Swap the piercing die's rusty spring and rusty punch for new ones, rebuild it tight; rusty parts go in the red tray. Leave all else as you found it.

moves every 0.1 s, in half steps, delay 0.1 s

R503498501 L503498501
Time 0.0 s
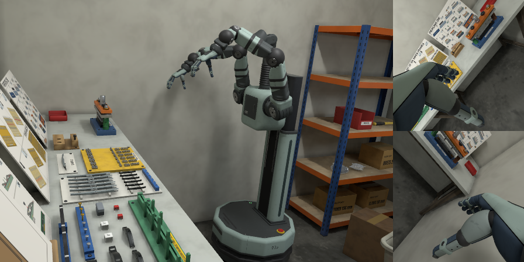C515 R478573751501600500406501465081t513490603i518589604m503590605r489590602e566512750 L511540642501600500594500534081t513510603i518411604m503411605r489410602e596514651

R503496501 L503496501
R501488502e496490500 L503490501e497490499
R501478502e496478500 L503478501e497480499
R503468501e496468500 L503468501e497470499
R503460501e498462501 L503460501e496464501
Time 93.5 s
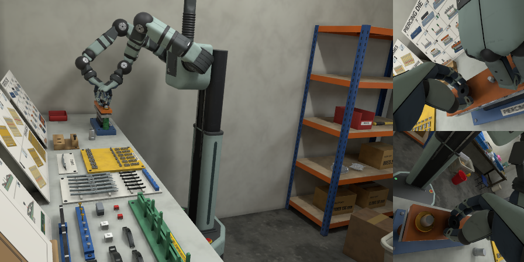C515 R386585671500600500597500474025t512519605i520556605m505556606r491536547e402493711 L397585647500600499578500563024t513479604i521443605m505443605r492463547e444488631

R504498499500588500500t500500499i500501500m500501500 L502498499500588500500t500501500i500499500m500499500
R504498500499598498500t500498500i500503500m500503500 L504498499500598500500t500503500i500497500m500497500
R502498499499596498500t500496500i500504500m500504500 L504498499501598502500t499504500m500496500e538496398
R502498499500594500500t500496500 L502496499501596502500m500497500r500501502
R502498499501596502500t500499500i500502500m500503500r500499503 L502496499501596502500t500501500i500498500r500502505
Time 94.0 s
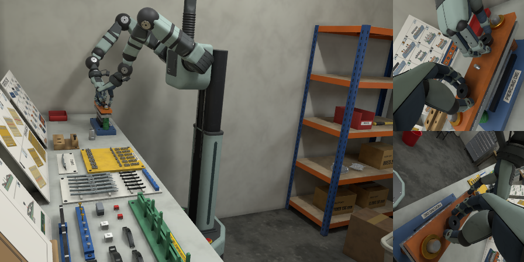C515 R386585671501600500551500414030t512517604i520560605m505560606r491536547e402486724 L397585647500600499600500491031t512483605i520440605m505439605r492463547e451484612

R503498501501598502500r500499504 L502498499500600500500r500502505
R500498500498602501500t501501500i500501500r500499505 L502498499500606500500m501499500r500502505
R500498500498604501500r500499504 L502498499502608499500r500501504
R500498500498604501500r500499504e524476463 L500498500502604499500i499500500
R500498500499598503500e520486456 L502498499500598500500
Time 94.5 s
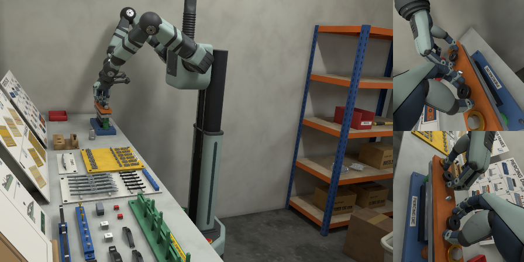C515 R386585671501600500451501413033t513517604i520562605m505562606r491534554e409476726 L397585647500600499542499409033t512483604i520438605m505438605r492466555e454491599

R502498499501590502500e518494442 L502500499500592500500
R502498499500584500500 L503500501500586500500
R501498497498584501500e534502403 L504498500500584500500
R501498497500588500500e529514409 L504498500500586500500
R501498497500574500500 L504500500500572500500
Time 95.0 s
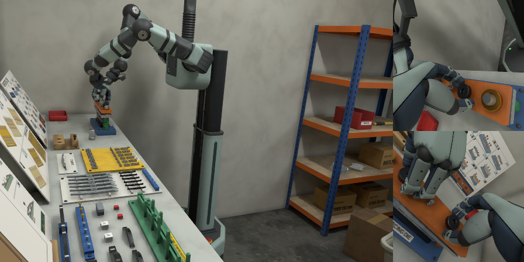C515 R386585671501600500405500468033t513517604i520562605m505562606r491534555e415474711 L397585647499600500470500405033t512483604i520438605m506438605r492466555e446496608

R502500499501540502500 L503500501499538498500
R503500501
L503498503
hold
hold
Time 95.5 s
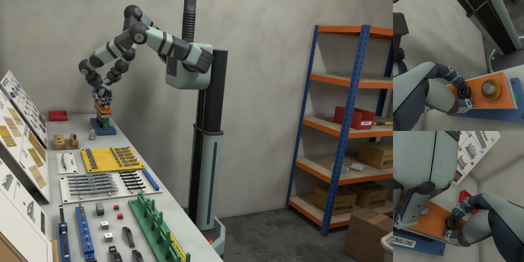C515 R386585671500600500400500494033t513517604i520562605m505562606r491534555e419476701 L397585647500600500447500415033t512483604i520438605m506438605r492466555e442499615

Rt500501500i500499500m500498499 Lt500498500m500501500
Rt500504500i500495500m500494499 Lt500495500i500504500m500505500
Lt500495500
Rt500504500i500495500m500495500 Lt500495500i500504500m500505500
Rt500503500i500495500m500496500 Lt500501500i500504500m500505500
Rt500499500i500495500m500501500 Lt500501500i500504500m500501500
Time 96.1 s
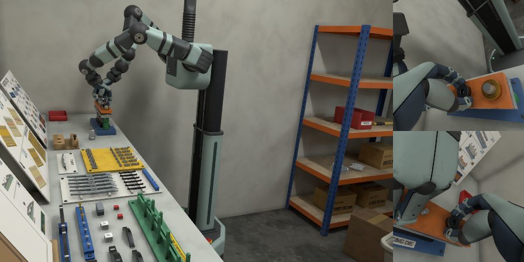C515 R386585671500600500400500493024t513520604i521555606m505557605r491534555e419476701 L397585647500600500447500415024t513480605i520444605m506443606r492466555e442499615

Rt500501500i499499500m500499500 Li500504501
Rt500507499i499498499m500496499r500500499 Lt500498500i500499500m500502499
Rt500510498i499497498m500495498r500500497 Lt500493499i500502499m500504499
Rt500507499m500496499 Lt501489497i500504498m499506498r500500498
R503500501500496500500t500507498i499496499m500496498 L503500501501496502500t501491498
R503500501500464500500r500500498 L503498501501464502500t501491498i499505499m500507498r500500497
R503500501500426500500t500508498r500500498e476486565 L503498501500426500500i499504499
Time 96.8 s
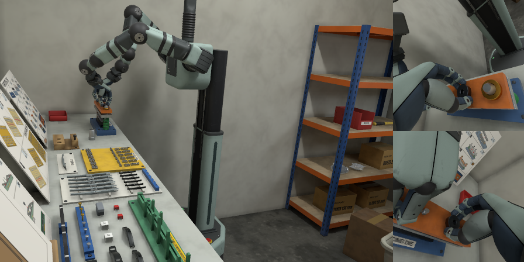C515 R386585671500600500401500489022t513522604i520556605m505556605r491534552e418475704 L397585647500600500451500413022t513478604i520445605m505443605r492466553e443498613

R503498503500412500500m500496499r500500498e484480568 L503498501500410500500r500500498
R503498503500412500500r500501498e477492573 L500498500500412500500t501490498i499505499r500500498
R503498501500412500500t500509498i500494499m500495499r500501498 L500498500500414500500r500500498
R503498501500408500500t500510497i500493498m500494498r500501498 L500498500500408500500t501488497m499508497r500500498
R501498502500402500500t499507499i500495499m500495499r500501498 L502498499500402500500t501488497i499506498r500500498
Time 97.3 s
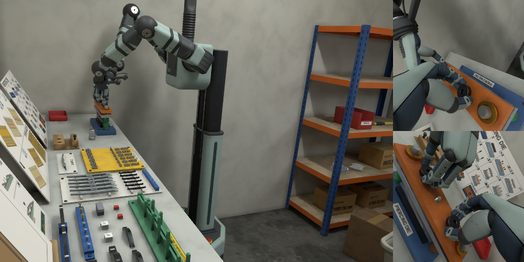C515 R386585671500600501433501426022t513522604i520556605m505557605r491535549e412474720 L397585647500600500521500402022t513478604i520445605m506443606r492466550e451492601

R503498501500396500500 L502498499501396502500r500499498
R503500501500392500500t499508498m500495498r500501499 L501498497501392502500
R503500501500394500500t500510498i499495499 L501498497500396500500e490480534
R503498501500398500500t500511497m500494498 L501500497500400500500e474490551
R503498501501402502500i499494498 L502500499500402500500m500509497r500499499
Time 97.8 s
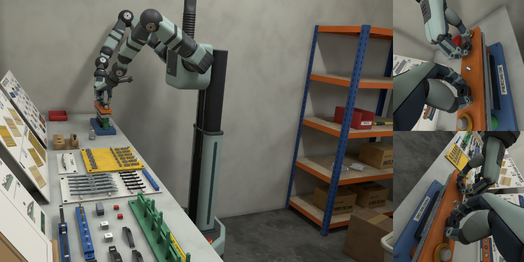C515 R386585671500600500522500402022t513522604i520555605m505556605r491536547e404481729 L397585648501600500592499461021t513478604i520445605m505443605r492465548e455486602

R502500499501404502500 L502498499500404500500
R504500499502402499500t500509497i499495498m500494498 L502498499500402500500e459506606
R504498500502396499500m500495498 L504500499500394500500e459526599
R504498499500406500500t499511497i499495499 L504500499501402502500
R504498499500446500500t499508498i500496499m500496498 L506498498499442503500
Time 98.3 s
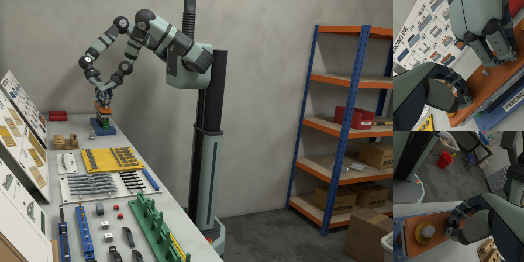C515 R386585671500600499595499468022t513522604i520555605m505556605r491536547e402493711 L396585647500600500582500557021t513478604i520445605m506444605r492464547e444488630

Rt499507499m500496499
R506498500501498502500 Lt500488497i500505499m499508497r500499500
hold
R504498499i499497500
Rt499505499i499498500m500498499 Lt500492498i499504499m500506498
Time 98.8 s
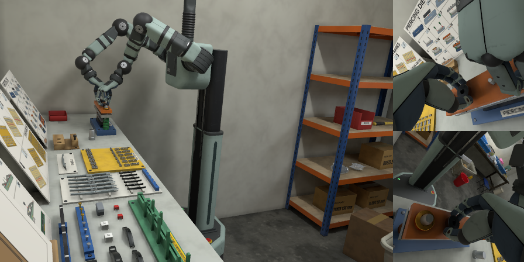C515 R386585671500600499599500483022t513521604i520555605m505556605r491536547e402493709 L397585647499600499572501570021t513478604i521445605m505444605r492463547e443488633

R504498499500502500500t500501500i500499500m500499500 L504500499t500498500i499501500m500501500
R504500499500506500500t500499500i500500499m500501500 L504500499502504499500t500501500i500499500m500499500
R504500500500512500500i500501500 L504500499502512499500i500499500
R504498500500528500500t500499500i500501500m500501500 L504500499500530500500t500501500i500499500m500499500
R502498499500564500500t500499500i500502500m500501500 L502498499500564500500t500501500i500499500
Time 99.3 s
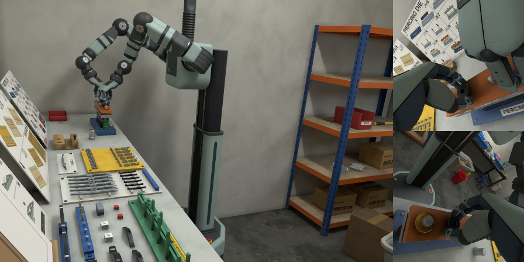C515 R386585671500600500596500472025t513519604i520556605m505557605r491536547e402492712 L397585647500600500579500561025t513480605i520443605m505442606r492463547e444487630

R502498499500592500500t500497500i500504500m500504500 L502498499500592500500t500504500i500496500m500496500e528488401
R504498499500598500500 L504496499498598501500t500505500i500495500r500502503
R504498499500596500500t500498500r500500501 L504498499501596502500t500503500i500497500r500501504e539494408
R502498499500596500500i500502500m500502500r500499504 L502498499501598502500r500501504e539490434
R500498500500598500500r500498505 L500496500501602502500r500501505
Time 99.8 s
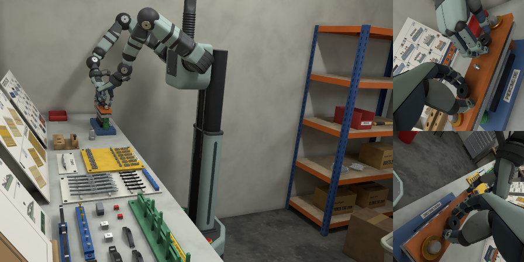C515 R386585671500600500539500408032t513517604i520560605m506561605r491536548e404483727 L397585647500600499598499479033t513484605i520438605m505438606r492465551e453484608

R500498500498602501500r500498506 L500494500501606502500
R502498499498606501500i500501500 L501496497502608499500r500501503
R502498499500606500500r500500503 L501498497500606500500
R500498500501602502500e524476456 L502498499501604502500r500500501
R500498500499594503500e516488453 L502500499500598500500
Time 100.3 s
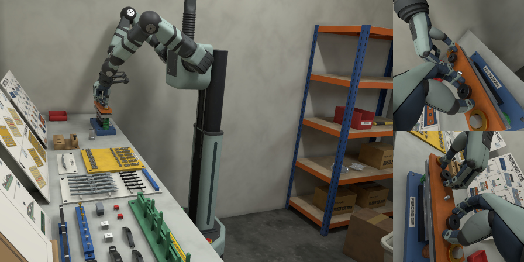C515 R386585671501600501446501416033t513516604i520562605m506562605r491534555e410475726 L397585647499600499537500407033t513484605i520438605m505438606r492466555e453490601

R500498500498588501500e520494435 L502500499500588500500
R502498499498584501500 L503498501500584500500
R501498497500586500500e532508404 L504498500499586498500
R503498497500588500500e525520413 L504500500499586498500
R501500497501564502500 L503500503500562500500
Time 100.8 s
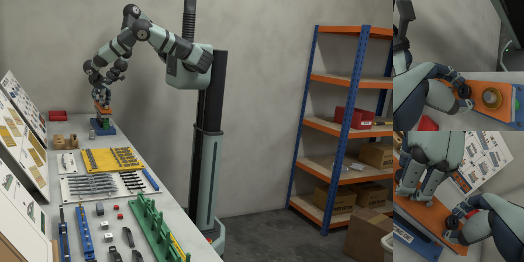C515 R386585671501600500402501481033t513516604i520562605m506562605r491534555e417475706 L397585647500600500457500410033t513484605i520438605m505438606r492466555e443498613

R502500499501528502500 L503498503500526500500
hold
hold
hold
hold
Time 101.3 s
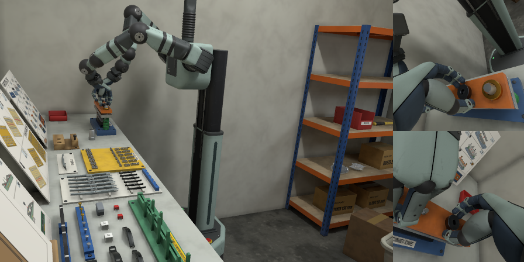C515 R386585671500600500400500493033t513516604i520562605m506562605r491534555e419476702 L397585647500600500447500415033t513484605i520438605m505438606r492466555e442499615

R500500500 L500500500
R500500500 L501500502
hold
hold
hold
Rt500503500i500498500m500497500 Lt500497500i500503500m500503500
